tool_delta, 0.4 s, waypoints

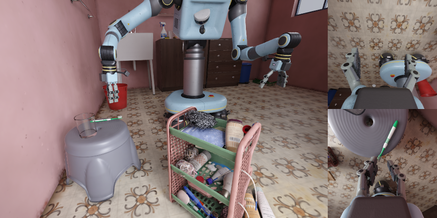R -280 221 756, -8 100 2, -67 -7 74, 28. L 572 187 804, -4 98 17, -98 0 -22, 104. Camera 599, -1 35 94, 100 3 0

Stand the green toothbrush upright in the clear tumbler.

R559544530504503556500 L500500500
